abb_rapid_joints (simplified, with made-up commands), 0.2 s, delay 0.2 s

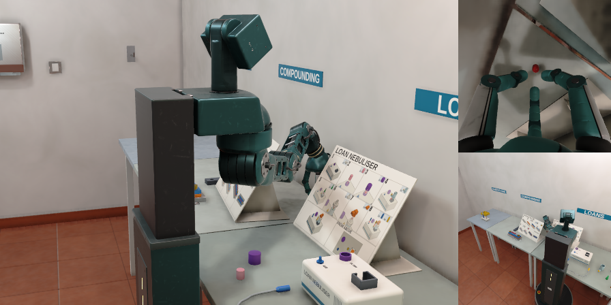R joints -49 69 41 -30 -82 -134, 534 448 60, 0 0 -100, -100 0 0, 27, tips 0 -22 152, 19 11 152, -19 11 152. Torso joints 544. Base. Camera -371 -1166 655, 32 92 -23, 94 -33 0
MoveAbsJ [-49.5,68.6,40.7,-29.7,-81.6,-133.8], v10, fine, tool0;
g_MoveTo 27.5;
Set_thumb [0.0,-22.3,152.3];
Set_index [18.8,10.9,152.1];
Set_middle [-19.1,11.0,152.3];
Set_torso [544.4];
Set_base [0.0,0.0,0.0];

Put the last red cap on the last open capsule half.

MoveAbsJ [-49.0,65.4,42.1,-29.0,-79.6,-133.5], v150, fine, tool0;
g_MoveTo 27.8;
Set_thumb [0.0,-22.4,152.3];
Set_index [18.9,10.8,151.8];
Set_middle [-19.3,11.4,152.0];
